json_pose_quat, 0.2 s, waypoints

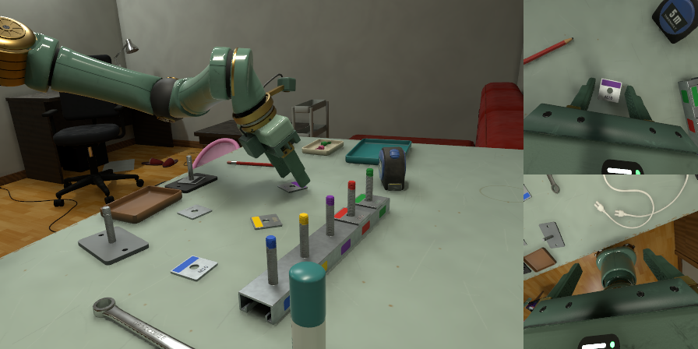R 474 -35 209, 0 0 -100, 0 -100 0, 110. L 604 483 25, 19 45 -87, 91 -41 -1, 54. Camera 977 -63 241, -60 74 -31, 79 62 -6
{"right": {"position": [0.474, -0.035, 0.209], "rotation": [0.000, 1.000, 0.000, -0.001], "gripper": 0.110}, "left": {"position": [0.604, 0.483, 0.025], "rotation": [0.142, -0.812, -0.526, -0.211], "gripper": 0.054}}

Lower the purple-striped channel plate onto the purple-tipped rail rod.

{"left": {"position": [0.604, 0.483, 0.014], "rotation": [0.141, -0.812, -0.526, -0.212]}}
